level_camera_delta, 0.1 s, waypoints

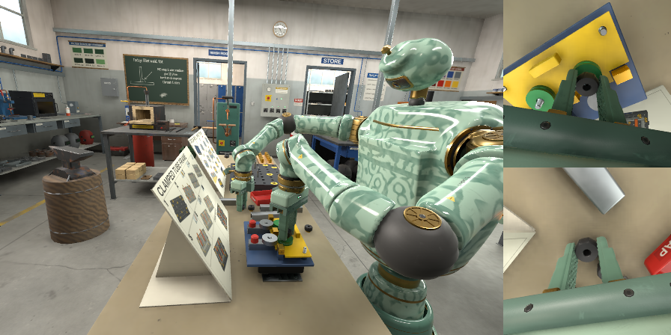R -20 408 856, 0 100 0, 44 0 90, 26. L 106 317 526, 0 100 -1, -62 -1 -78, 26. Base. Camera 1264, 1 27 96, 100 -5 0

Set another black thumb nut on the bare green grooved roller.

R500500500500500500474 L499500500499584499474 B500500500
